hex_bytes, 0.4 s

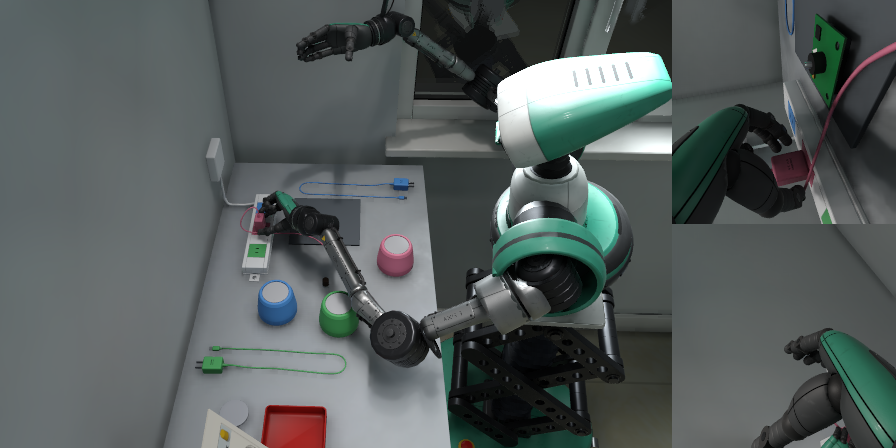R -33 673 1210, -41 4 -91, -91 0 41, 96, tips 15 -12 123, 21 106 124, 4 106 125, -13 107 122, -28 104 102. L -193 1059 1065, -84 54 9, -5 8 -100, 47, tips 15 -16 124, 23 -78 125, 6 -78 125, -10 -41 66, -21 -40 59. Base. Camera 1962, -1 71 71, 100 1 0

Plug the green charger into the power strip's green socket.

8008008008008008000008008008008008008008008008008008008008008008007888275D88088187BF81E8008008008008008008008008008008008007FA80C808800800800
